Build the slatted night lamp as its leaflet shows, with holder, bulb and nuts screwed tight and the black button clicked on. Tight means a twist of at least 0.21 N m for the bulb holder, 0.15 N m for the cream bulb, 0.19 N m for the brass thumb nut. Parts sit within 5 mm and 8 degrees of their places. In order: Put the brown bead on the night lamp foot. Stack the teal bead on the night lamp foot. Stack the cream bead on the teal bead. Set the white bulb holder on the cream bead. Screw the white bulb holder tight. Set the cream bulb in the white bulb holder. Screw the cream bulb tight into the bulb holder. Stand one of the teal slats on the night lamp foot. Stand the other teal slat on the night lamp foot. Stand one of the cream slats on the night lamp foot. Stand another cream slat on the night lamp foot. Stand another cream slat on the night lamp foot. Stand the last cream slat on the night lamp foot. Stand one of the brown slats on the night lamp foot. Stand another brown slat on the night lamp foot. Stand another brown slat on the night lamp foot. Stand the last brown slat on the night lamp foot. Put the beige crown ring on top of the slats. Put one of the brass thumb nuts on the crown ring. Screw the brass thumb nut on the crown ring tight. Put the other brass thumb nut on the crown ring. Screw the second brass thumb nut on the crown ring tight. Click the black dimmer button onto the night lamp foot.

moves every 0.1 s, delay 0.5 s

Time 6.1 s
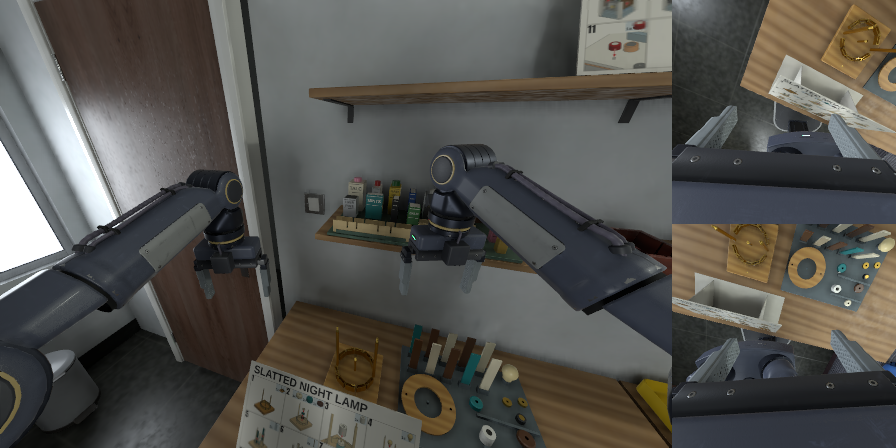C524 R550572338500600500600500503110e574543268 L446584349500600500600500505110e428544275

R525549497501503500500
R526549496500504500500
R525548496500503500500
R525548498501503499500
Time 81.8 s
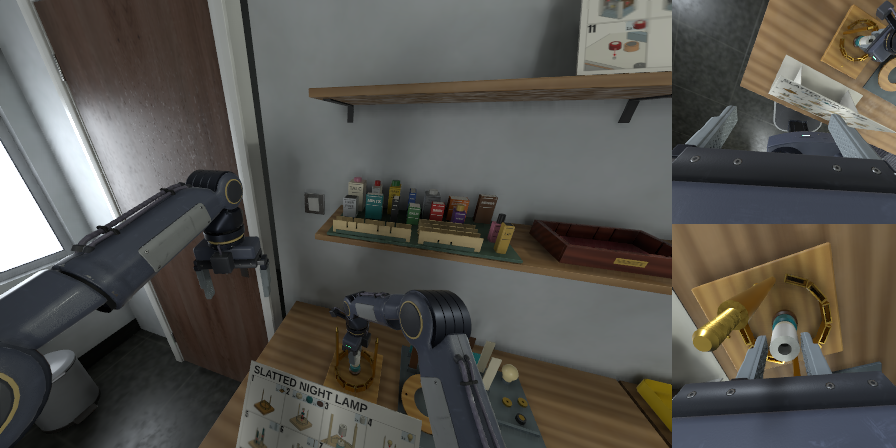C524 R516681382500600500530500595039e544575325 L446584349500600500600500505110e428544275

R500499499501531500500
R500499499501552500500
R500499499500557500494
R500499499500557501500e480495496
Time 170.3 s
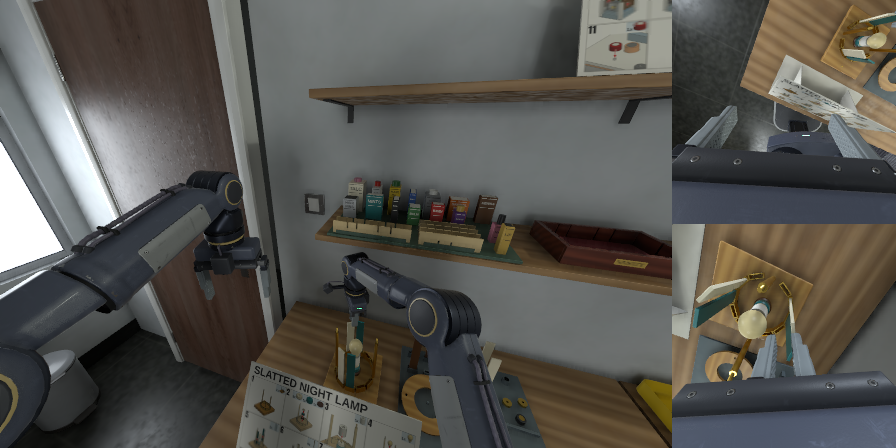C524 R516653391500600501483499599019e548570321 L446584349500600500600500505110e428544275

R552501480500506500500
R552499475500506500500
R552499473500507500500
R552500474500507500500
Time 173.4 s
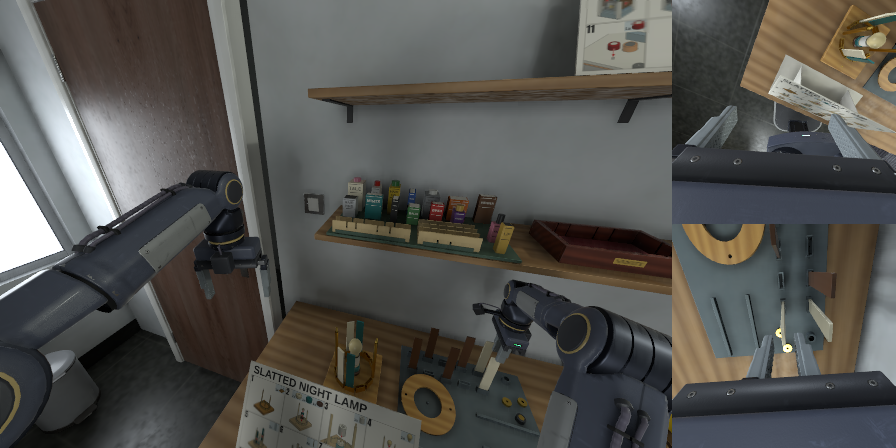C524 R621658367500600500531500595024e590566302 L446584349500600500600500505110e428544275

R500502499
hold
R499499499
hold
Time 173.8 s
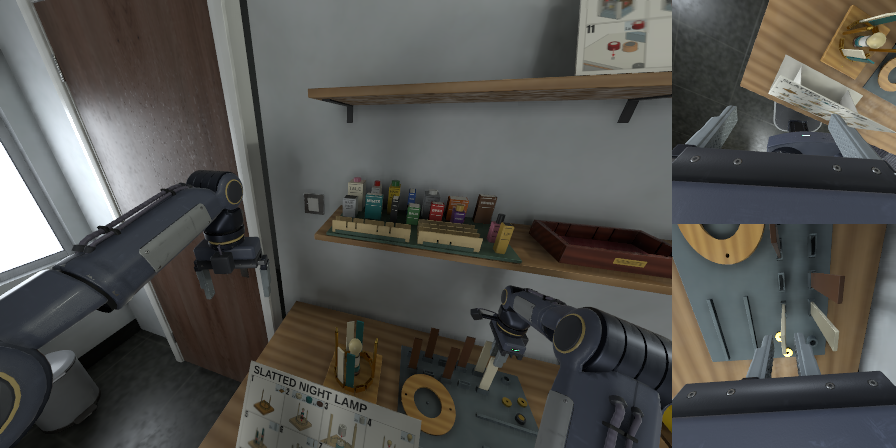C524 R620665367500600500530500595024e591569304 L446584349500600500600500505110e428544275

hold
hold
hold
R499486499
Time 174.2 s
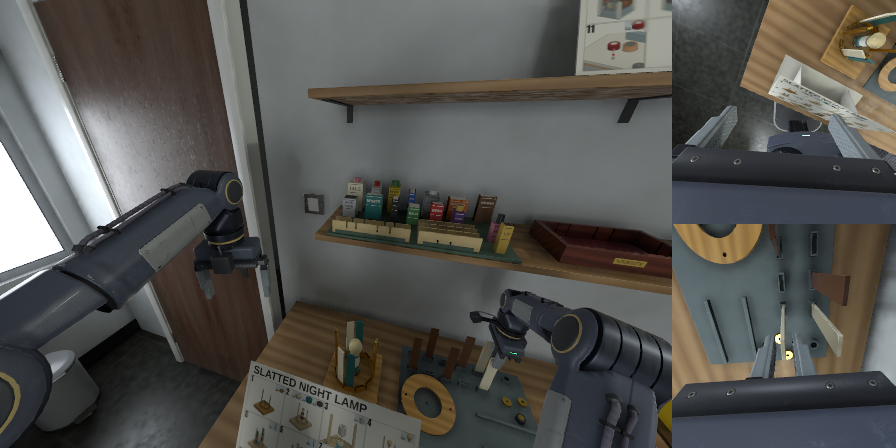C524 R620666367500600500530500595005e591569305 L446584349500600500600500505110e428544275

R498474498
R492473496501498500500
R483480493500496500500
R470487490500495500500
R458491489500494500500
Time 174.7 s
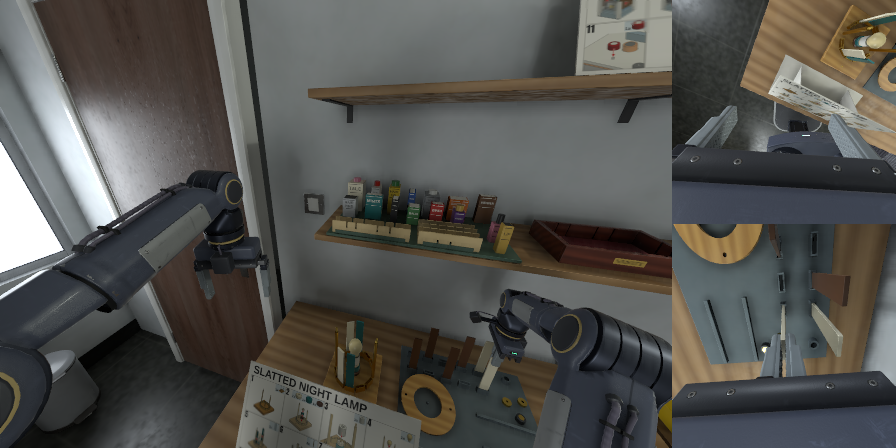C524 R620666367500600500530500595004e591568304 L446584349500600500600500505110e428544275

R451492492500493500500
R446492496500493500500
R446492499499493500500
R446491500500493500500
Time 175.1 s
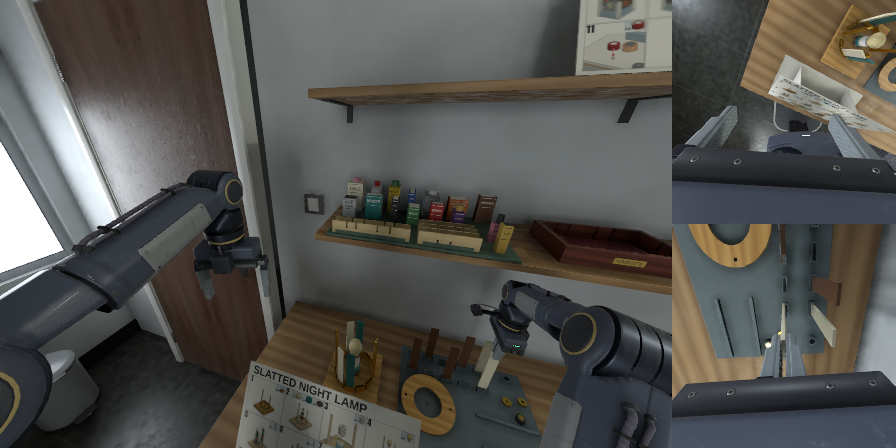C524 R613656364500600500526500597004e587562299 L446584349500600500600500505110e428544275

R447491501500493501500
R446490501500492501500
R446490502500492500500e482494504
R445490502500492500500
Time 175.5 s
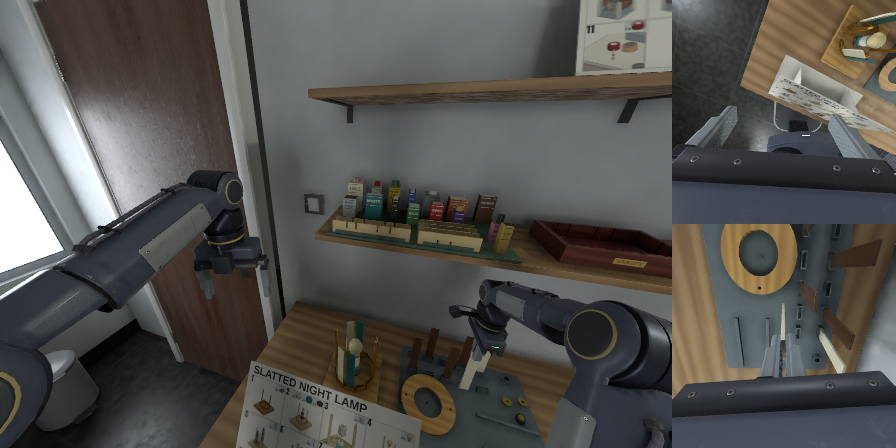C524 R595653363500600500517500599004e581555295 L446584349500600500600500505110e428544275

R446490501500493500500
R446490501500493500500
R447490501500493500500
R446491502500492501500
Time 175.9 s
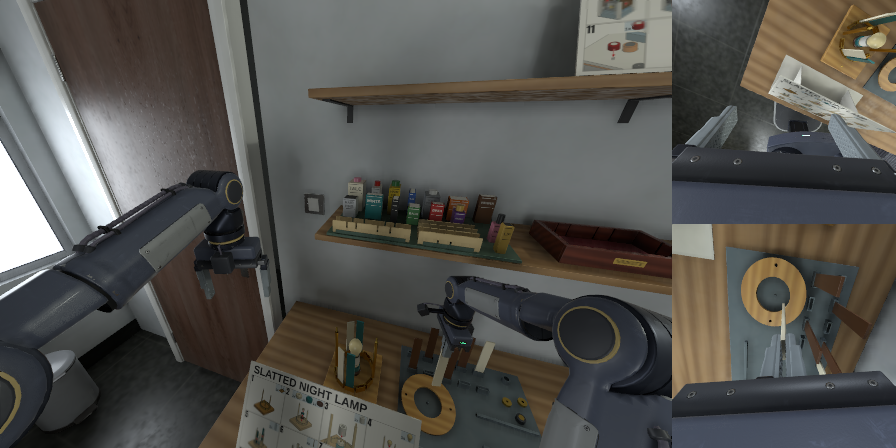C524 R572650364500600500506500600004e574552295 L446584349500600500600500505110e428544275

R448495502500492501500
R449501501500493500500
R454510500500493500500
R461518500500494500500
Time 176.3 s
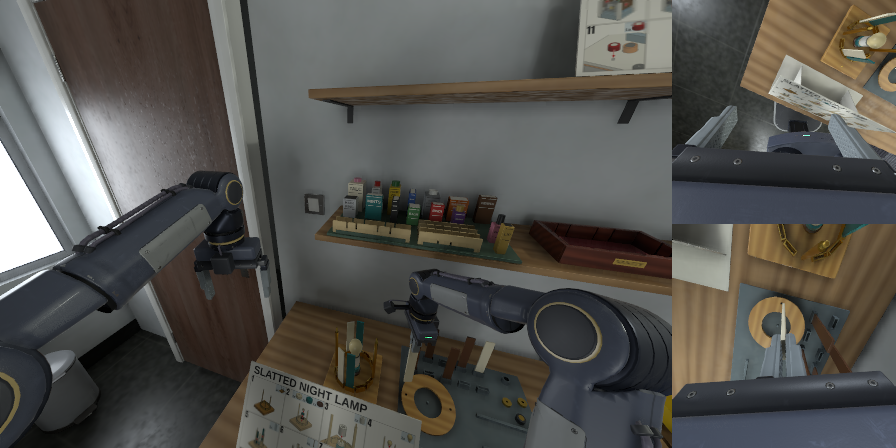C524 R549646364500600500495500600004e567551297 L446584349500600500600500505110e428544275

R476522500500496501500
R487521500
R497513499500499500500
R500504499
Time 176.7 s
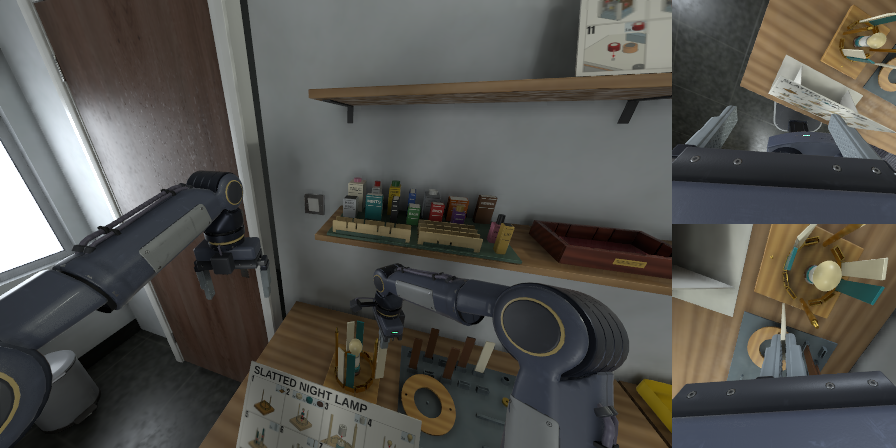C524 R527645365500600500484500599004e559553303 L446584349500600500600500505110e428544275

hold
hold
hold
hold
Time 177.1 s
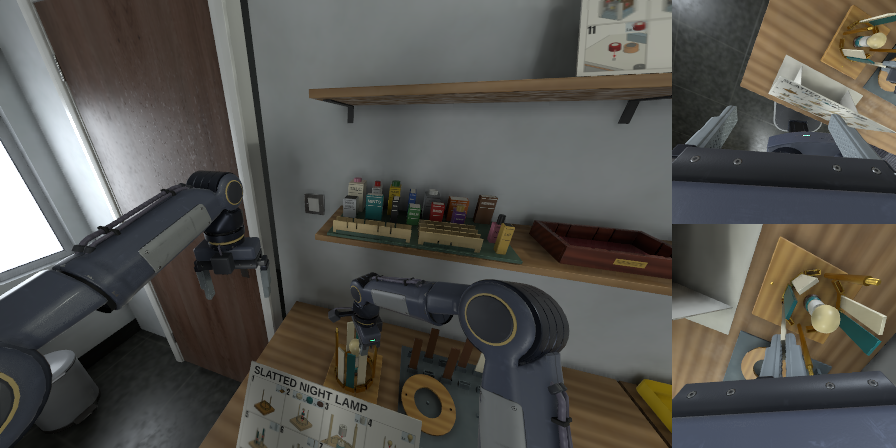C524 R518654366500600500479500598004e555557308 L446584349500600500600500505110e428544275

R502500499
hold
hold
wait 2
R500500500
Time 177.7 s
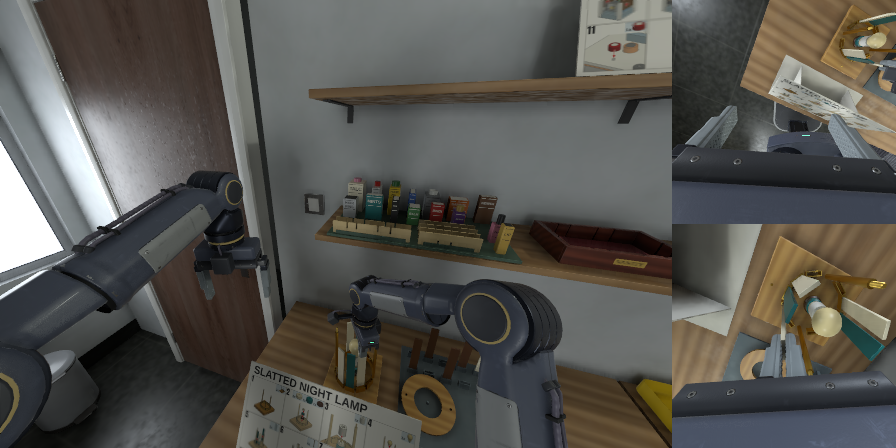C524 R519654366500600500479501598004e555557308 L446584349500600500600500505110e428544275

R499502500
R499503499
R500503499
R500504499
R500505499
R501505499
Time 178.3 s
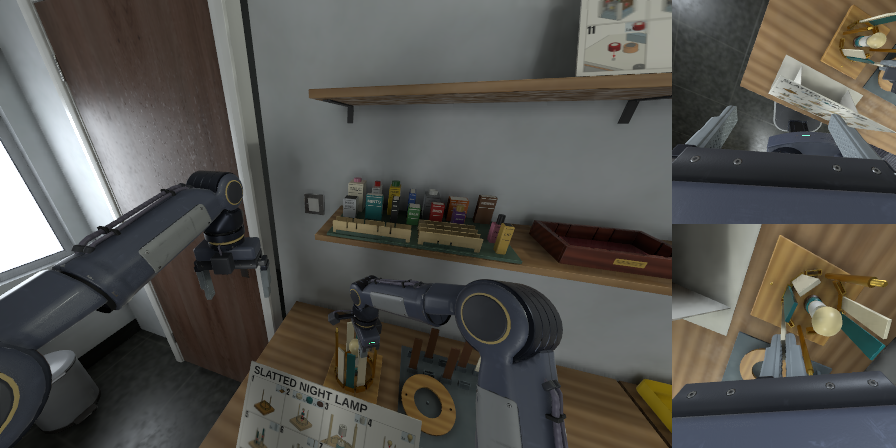C524 R519655366500600499479501598004e555557309 L446584349500600500600500505110e428544275

R501504499
R500505499
R500505499
R500505499
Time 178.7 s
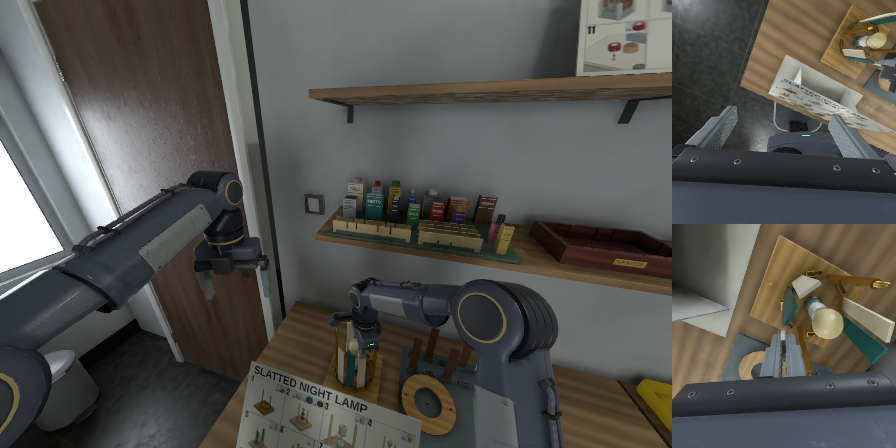C524 R518657366500600500479501598004e554558309 L446584349500600500600500505110e428544275

R500504499
R500505499
R500504499
R500502499
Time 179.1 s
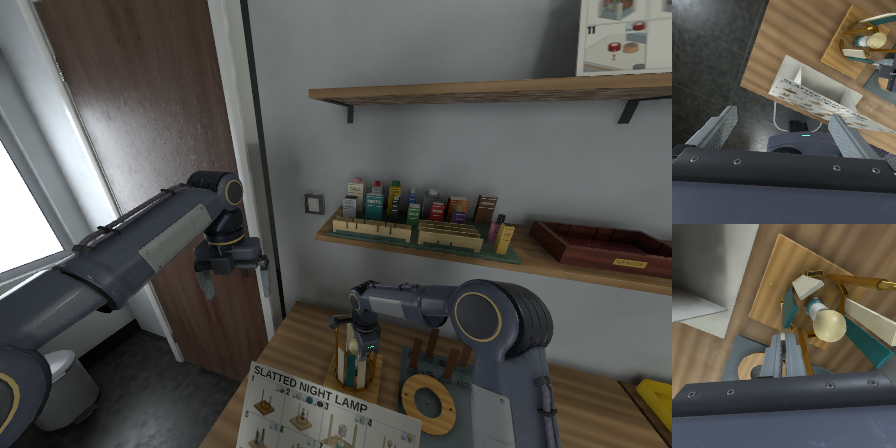C524 R519659366500600499479501598004e554558310 L446584349500600500600500505110e428544275

R500500499501500501500
hold
hold
hold
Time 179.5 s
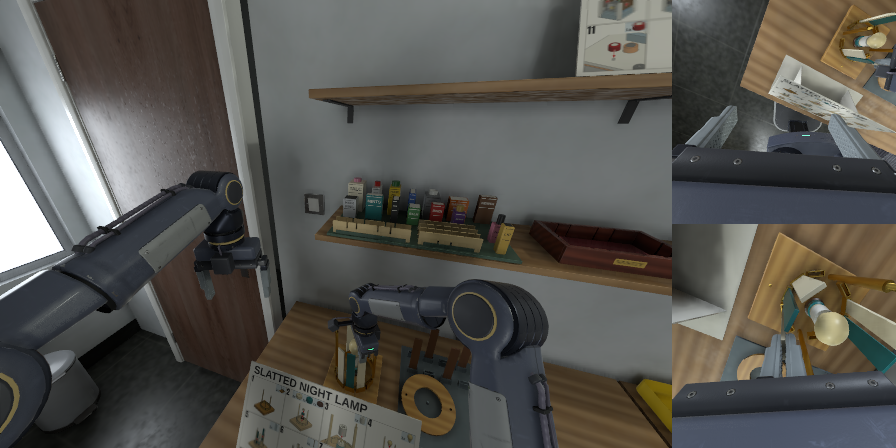C524 R518662366501600499479501598004e554559311 L446584349500600500600500505110e428544275

hold
hold
hold
hold
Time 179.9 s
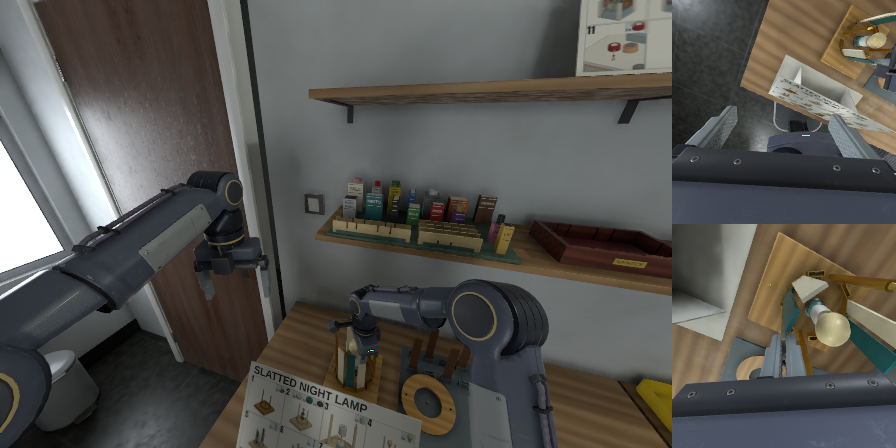C524 R519662366500600500479500598004e554559311 L446584349500600500600500505110e428544275

R499499499500500500514
R499499499500500500513
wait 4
R501492499
R501479499
